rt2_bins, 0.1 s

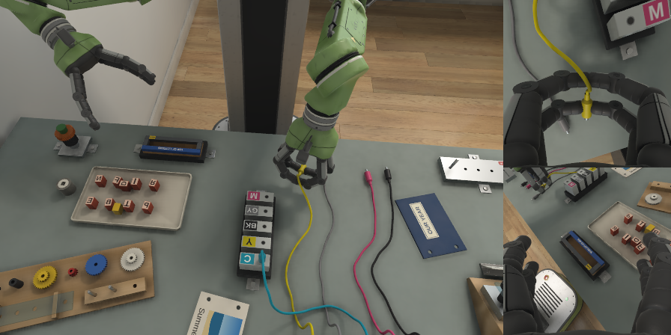R 362 -333 151, 54 62 -57, 65 -74 -18, 126, tips 18 -74 147, 18 74 147, -18 74 147, -18 -74 147. L 512 21 43, 21 -16 -96, -49 -87 4, 0, tips 19 6 129, 18 -3 130, -18 -11 128, -18 11 128. Base. Camera 859 -98 625, -55 3 -84, 7 100 -1

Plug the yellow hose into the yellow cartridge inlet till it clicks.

0 128 128 128 128 128 128 0 128 128 128 128 128 128 128 128 128 128 128 128 132 126 135 116 120 122 255 128 128 128 128 128 128 128 128 128 128 128 128 128 128 128
